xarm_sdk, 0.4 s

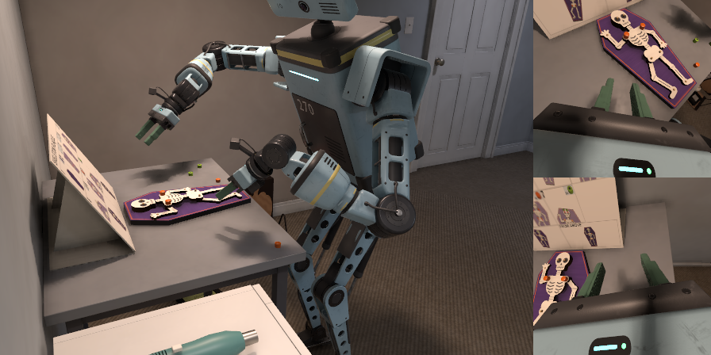R 587 -274 150, 76 15 -64, 20 -98 0, 63. L 461 137 105, 47 -56 -68, -76 -65 0, 30. Base. Camera 835 1147 598, -41 -83 -39, -90 43 2
right.set_servo_cartesian([586.7, -273.9, 150.5, 179.6, -50.4, 11.8])
right.set_gripper_position(489)
left.set_servo_cartesian([461.5, 136.6, 105.5, 179.7, -47.5, -49.6])
left.set_gripper_position(232)
base.move(0.0, 0.0, 0.0)

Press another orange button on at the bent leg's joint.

right.set_servo_cartesian([586.7, -273.8, 150.7, 179.6, -50.4, 11.8])
left.set_servo_cartesian([412.7, 218.3, 103.9, 179.6, -47.4, -49.6])
base.move(0.2, 0.1, 0.0)
